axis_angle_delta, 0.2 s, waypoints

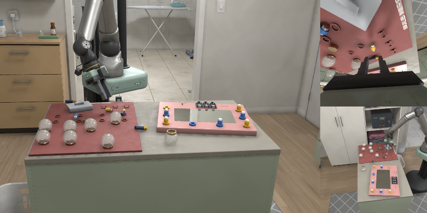R 465 -278 80, 44 22 -87, -45 90 0, 29. Base. Camera 1679 -988 563, -72 60 -35, 63 78 3

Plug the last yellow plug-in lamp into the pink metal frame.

position: 0.0 0.0 -0.4; rotation: 0.35 0.63 -0.69 0.2
base: 0.0 0.0 0.0
